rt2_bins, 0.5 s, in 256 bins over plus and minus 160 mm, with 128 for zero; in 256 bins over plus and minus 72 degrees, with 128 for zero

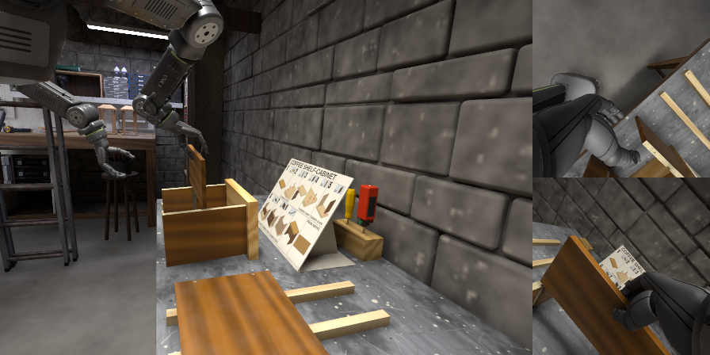R 514 53 287, 18 -12 -98, 92 -34 21, 6, tips 13 34 103, 19 54 105, 4 51 106, -10 50 102, -23 71 92. L 419 299 231, 77 -48 -42, 36 -22 91, 56, tips 13 -5 104, 17 -73 106, 3 -74 105, -11 -74 102, -23 -75 92. Base. Camera -55 -703 406, 76 62 -19, 64 -77 5

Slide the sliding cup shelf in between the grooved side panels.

0 129 127 120 128 128 128 255 129 128 127 128 128 128 128 128 128 128 128 128 128 128 128 128 128 128 128 128 128 78 128 128 128 128 128 128 128 128 128 128 128 128 128 128 128 128 128 128
